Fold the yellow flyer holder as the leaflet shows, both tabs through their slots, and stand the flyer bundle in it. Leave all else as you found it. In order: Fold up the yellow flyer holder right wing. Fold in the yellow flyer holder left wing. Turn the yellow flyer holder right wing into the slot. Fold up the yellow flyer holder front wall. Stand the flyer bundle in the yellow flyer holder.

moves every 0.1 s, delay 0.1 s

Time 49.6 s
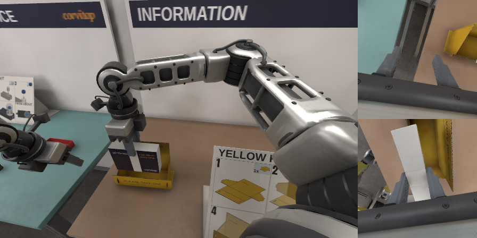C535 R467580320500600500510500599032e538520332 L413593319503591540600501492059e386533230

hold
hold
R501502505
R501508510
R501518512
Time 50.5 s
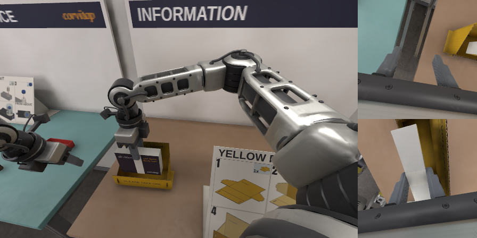C535 R467593325500600500510500599032e538527334 L413593319503591540600501492059e386533230

R500531500
R500524500
R500516499
R500509499
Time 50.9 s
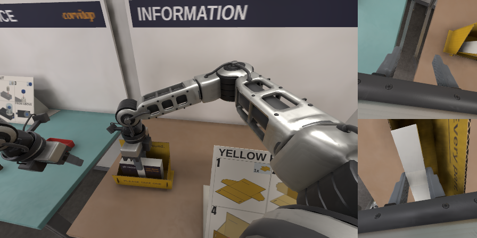C535 R467606325500600500510500599032e536532334 L413592319503592540600501492059e386532230

R500504499
R500501500
hold
hold
R500499500
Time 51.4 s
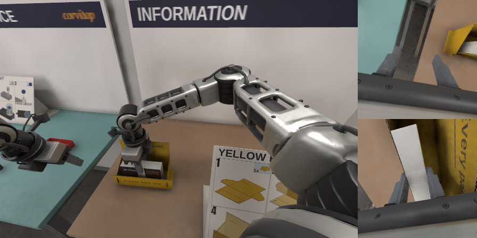C535 R467607325500600500510500599032e536532334 L413592319503591540600501492059e386532230

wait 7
R500500500500500500524
hold
hold
hold
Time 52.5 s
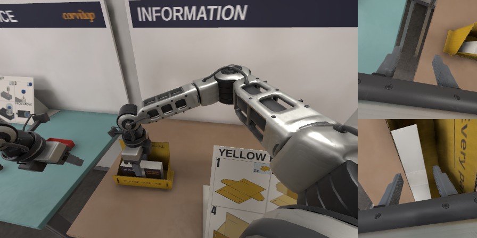C535 R467607325500600500510500599056e536532334 L413592319503591540600501492059e386533230

hold
R501497500
R501492500
R501485499
R502480497500500500504
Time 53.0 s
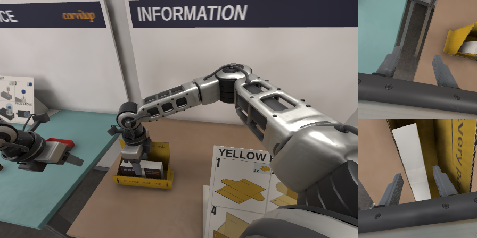C535 R468605325500600500510500599056e537531334 L413592319503591540600501492059e386533230

R506475494
R512472489500500500506
R519471483
R523472478500500500507
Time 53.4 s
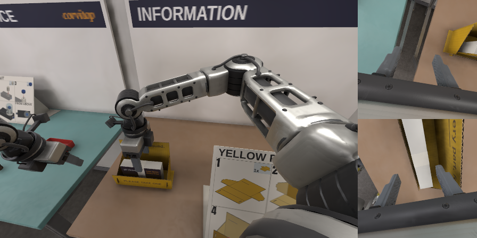C535 R471594321499600500510500599066e540526334 L413592319503591540600501492059e386533230

R525472476
R526472475499500499505
R525474477e519484495
R521478480
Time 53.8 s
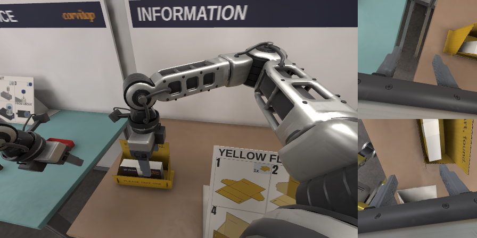C535 R482581311500600500510500599078e550520333 L413592319503591540600501492059e386533230

R515484486
R509491492
R504496496
R501499499500500500503
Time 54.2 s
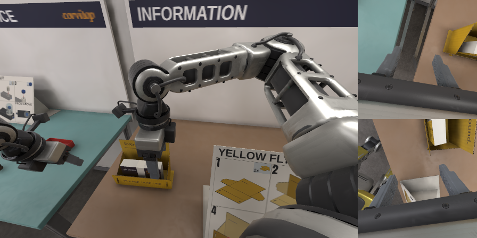C535 R488575305500600500510500599078e556516331 L413592319503591540600501492059e386532230

R500500500
hold
hold
hold
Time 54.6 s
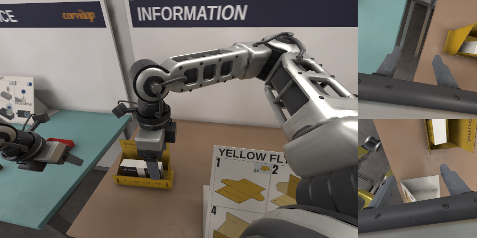C535 R488575305500600500510500599081e556516331 L413592319503591540600501492059e386532230

hold
hold
hold
hold
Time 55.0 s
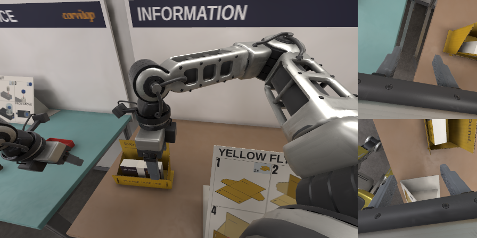C535 R488575305500600500510500599081e556516331 L413592319503591540600501492059e386532230

hold
hold
hold
hold
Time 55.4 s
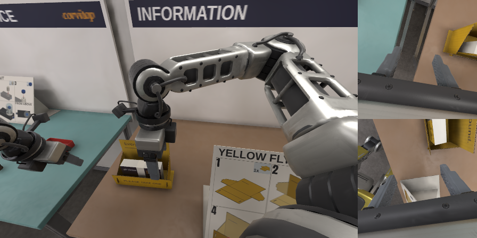C535 R488575305500600500510500599081e556516331 L413592319503591540600501492059e386532230

done
